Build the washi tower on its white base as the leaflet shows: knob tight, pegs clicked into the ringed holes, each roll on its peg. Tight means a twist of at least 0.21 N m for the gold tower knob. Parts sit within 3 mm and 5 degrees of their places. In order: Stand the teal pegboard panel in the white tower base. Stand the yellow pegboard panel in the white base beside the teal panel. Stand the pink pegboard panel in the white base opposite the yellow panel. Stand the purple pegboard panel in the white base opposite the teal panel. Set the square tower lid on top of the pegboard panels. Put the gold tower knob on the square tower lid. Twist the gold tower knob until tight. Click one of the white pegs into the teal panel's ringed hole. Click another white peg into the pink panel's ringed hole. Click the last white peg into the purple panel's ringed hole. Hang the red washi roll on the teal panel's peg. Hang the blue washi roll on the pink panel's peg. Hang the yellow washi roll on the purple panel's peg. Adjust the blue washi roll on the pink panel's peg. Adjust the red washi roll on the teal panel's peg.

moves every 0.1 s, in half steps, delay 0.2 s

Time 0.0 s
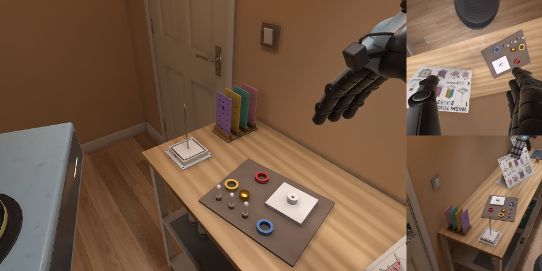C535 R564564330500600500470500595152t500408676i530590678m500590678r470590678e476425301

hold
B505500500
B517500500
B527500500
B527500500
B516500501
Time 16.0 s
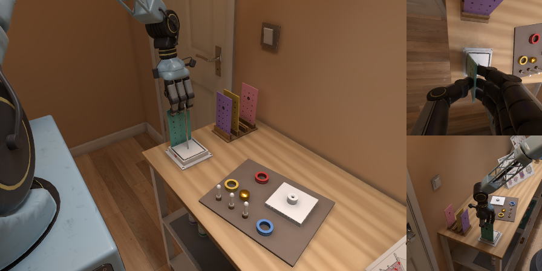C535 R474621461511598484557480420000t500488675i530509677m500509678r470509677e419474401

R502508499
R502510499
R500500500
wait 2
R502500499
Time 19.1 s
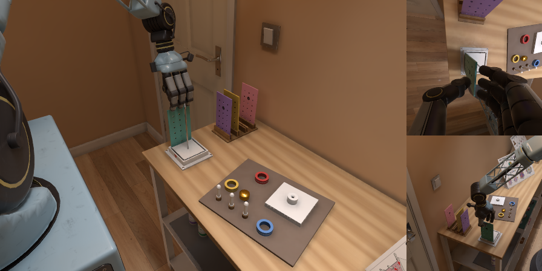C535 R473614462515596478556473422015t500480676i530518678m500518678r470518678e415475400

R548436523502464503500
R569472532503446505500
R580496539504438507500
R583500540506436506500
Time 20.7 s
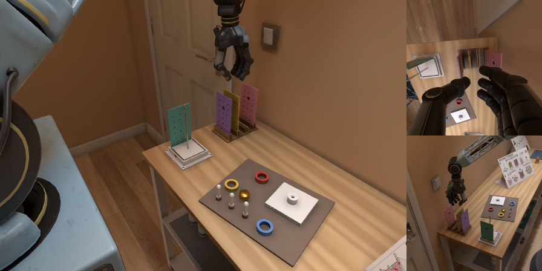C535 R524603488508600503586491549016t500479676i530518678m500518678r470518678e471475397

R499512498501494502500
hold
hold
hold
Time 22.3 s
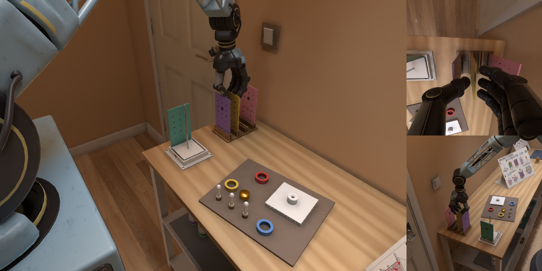C535 R523620487511599507581487557016t500479676i530518678m500518678r470518678e472481401

hold
Rt500501500i500499500m500498500r500499500
Rt500504500i500495500m500495500r500495500
hold
Rt500504501i500495500m500495500r500495500
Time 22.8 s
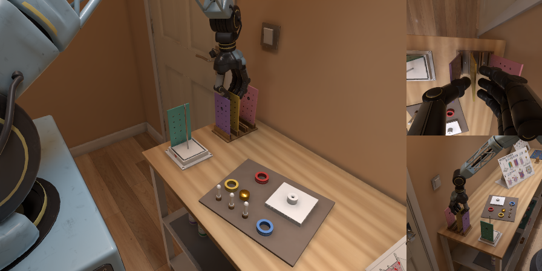C535 R523621487511599507581488557014t500481675i530518678m500518678r470518678e472482401

Rt500504501i500495500m500495500r500495500
Rt500504500i500495500m500495500r500495500
Rt500505500i500495500m500495500r500495500
Rt500501500i500495500m500495500r500495500
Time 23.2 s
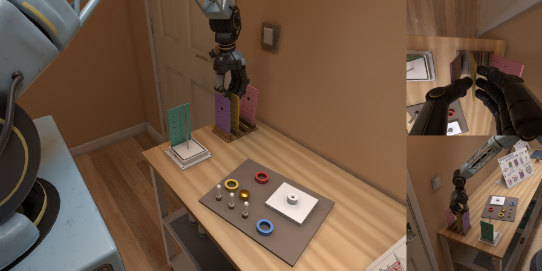C535 R523621487511599507581487557003t500485676i530512678m500512678r470512678e472482401

Rt500509496i500497498m500496498r500496498
Rt500518491i500493496m500492496r500492496
Rt500526486i500490494m500489494r500489494
Rt500524487i500489495
Rm500488494r500488494
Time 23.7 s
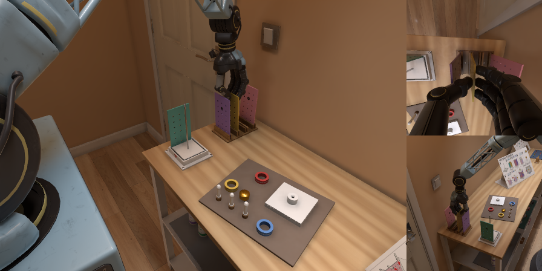C535 R523621487511599507581487557000t500487676i530509678m500509678r470510678e472482401

Rt500523488i500488495
hold
Rm500488495r500488495
R499488498
R499474498
R499454498
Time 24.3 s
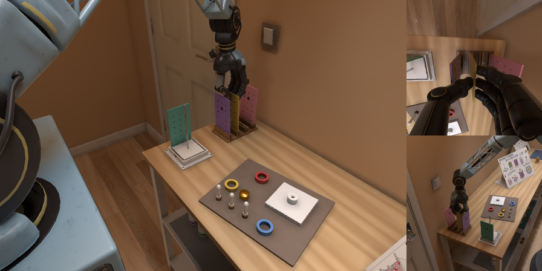C535 R523621487511599507581487557000t500488675i530509677m500509678r470510678e472482401

R500438500
R501408502
R500384500
R499370498
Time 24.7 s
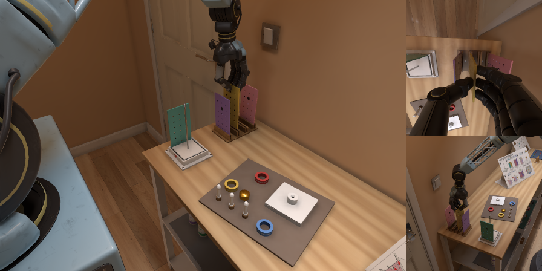C535 R523610487511599507581487557000t500488675i530509677m500509678r470510678e471476398

R501370497
R502370499
R500374500498502501500
R496394498498516501500
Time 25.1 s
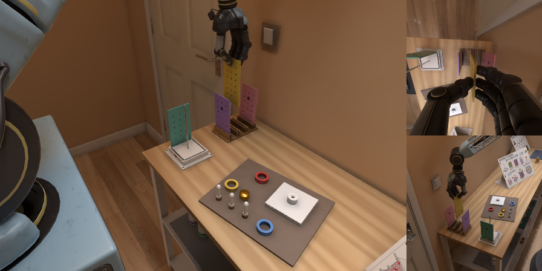C535 R523584487511599507581487557000t500488675i530509677m500509678r470510678e468464390

R493420495498532501500
R486450492498548501500e463488500
R482472485500560500500e457492506
R477488481500566500500
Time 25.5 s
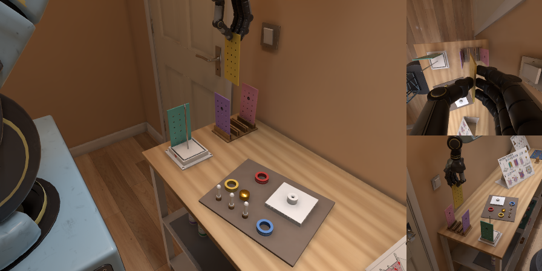C535 R522563486512599505589487544000t500488675i530509677m500509678r470510678e464457385

R477494476498566501500
R478498478498566501500
R479500480498564501500
R480500482498564501500
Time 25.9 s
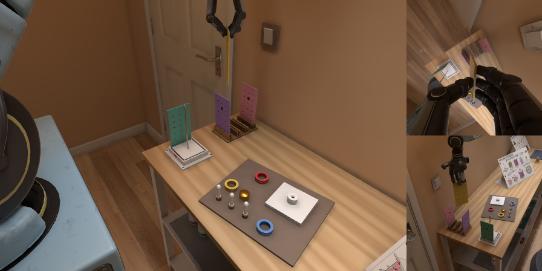C535 R517560482512599499599488498000t500488675i530509677m500509678r470510678e456455386

R480500482497566499500
R482500481497566499500
R480500482500564500500
R482498481500564500500
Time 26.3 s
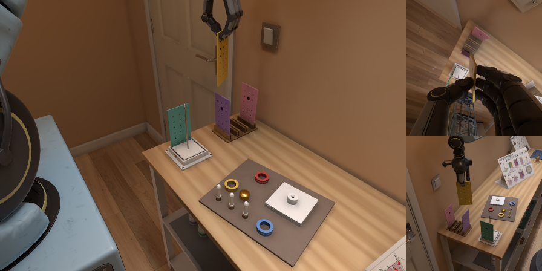C535 R513560478510599493586487451000t500488675i530509677m500509678r470510678e450456387

R482498481498566501500
R480500482498566501500
R482500481500564500500
R483498478500564500500
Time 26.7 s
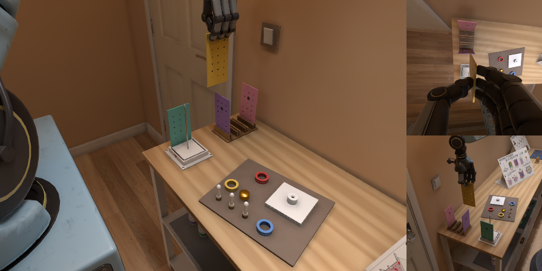C535 R509560474506599489554487417000t500488675i530509677m500509678r470510678e445456388

R481498479499566503500
R482500481499566503500
R482500481500564500500e474498499
R479498480500564500500
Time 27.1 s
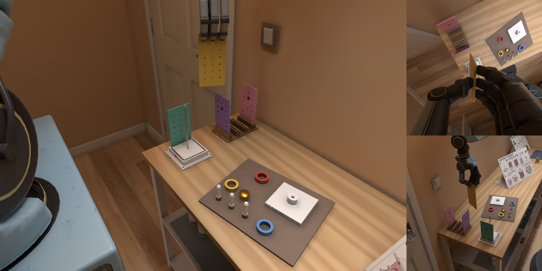C535 R504560469499599488508488401000t500488675i530509677m500509678r470510678e441456388

R479498480500564500500
R480502477500566500500
R479506475499562503500e463498496
R484508480499550503500e453514511
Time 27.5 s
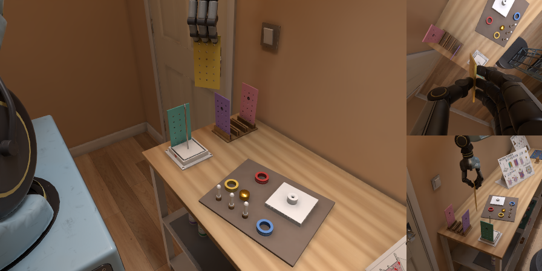C535 R500560465494599490462488408000t500488675i530509677m500509678r470510678e436454387

R489512488498536501500e439536526
R493512492498528501500e426556540
R493512492500526500500e420574549
R494522494500526500500e425586550
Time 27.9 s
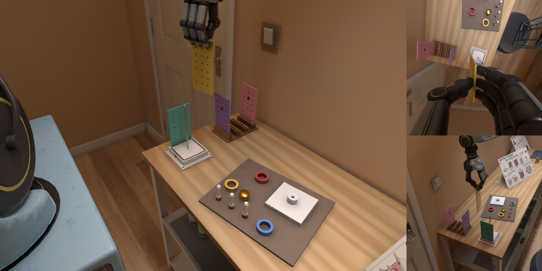C535 R497562462490599492433488427000t500488675i530509677m500509678r470510678e426457389

R495556496500524500500e438598552
R498592497500518500500e457598550
R499618498e478584543
R501624497e497566534
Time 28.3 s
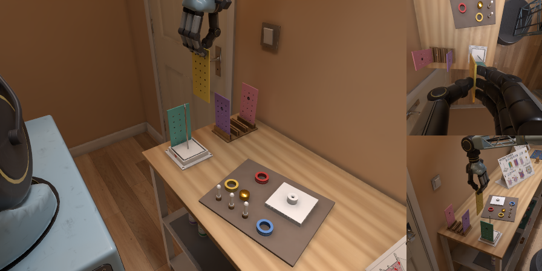C535 R496570461489599495421488440000t500488675i530509677m500509678r470510678e411474399

R500624496500500500500e503558529
R497614495e494562526
R492590493e486556520
R489562493t500522489m500487494r500487494e486540512
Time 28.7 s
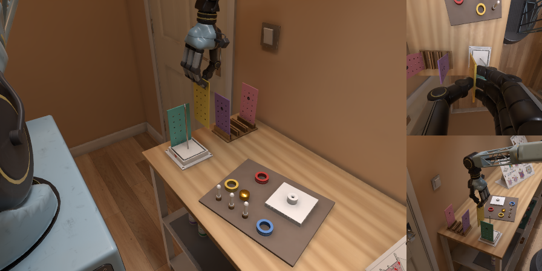C535 R496597460489599494419488442000t500488675i530509677m500509678r470510678e409490407

R490544490
R491532492
R494524494
R496514498
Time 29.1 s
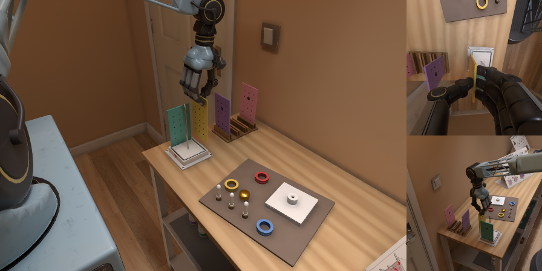C535 R493610459489599495419488442000t500488675i530509677m500509678r470509677e406499410

hold
hold
hold
hold
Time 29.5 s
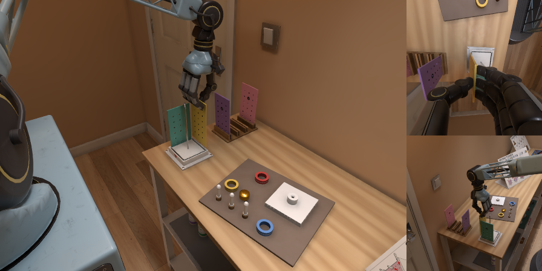C535 R493612458489599495419488442000t500488675i530509677m500509678r470509677e406501411

hold
R501500497
R498504497
R497506495501500502500
R495506496
R498506497
R499506498498500501500
